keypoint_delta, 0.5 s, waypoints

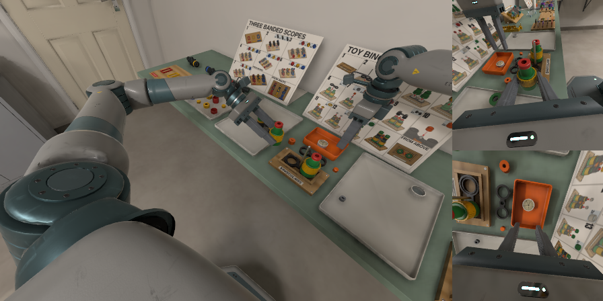R 409 431 431, 0 100 0, 75 0 66, 44. L 169 422 447, 73 50 -46, -53 0 -85, 48. Base. Camera 495, 0 74 67, 100 0 0

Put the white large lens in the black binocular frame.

R651513358500500499500501499 L500500500506500508495500492 B500500500
